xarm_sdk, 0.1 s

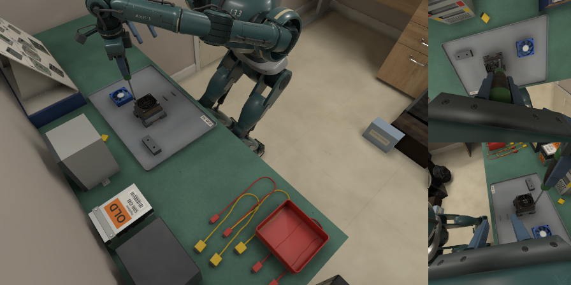R 415 -78 231, 0 71 -71, 100 0 1, 47. L 556 14 226, 0 0 -100, -45 -90 0, 29. Base. Camera 769 726 778, -36 -45 -82, -77 64 -1
right.set_servo_cartesian([414.7, -77.9, 230.6, 179.2, -44.8, 90.8])
right.set_gripper_position(367)
left.set_servo_cartesian([556.1, 13.8, 225.6, 179.8, -0.1, -26.5])
left.set_gripper_position(223)
base.move(0.0, 0.0, 0.0)

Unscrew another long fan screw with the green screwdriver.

right.set_servo_cartesian([414.5, -77.9, 230.5, 179.1, -44.9, 90.9])
left.set_servo_cartesian([556.6, 14.8, 226.8, 180.3, -0.3, -56.5])
left.set_gripper_position(2)
base.move(-0.2, -0.1, 0.0)
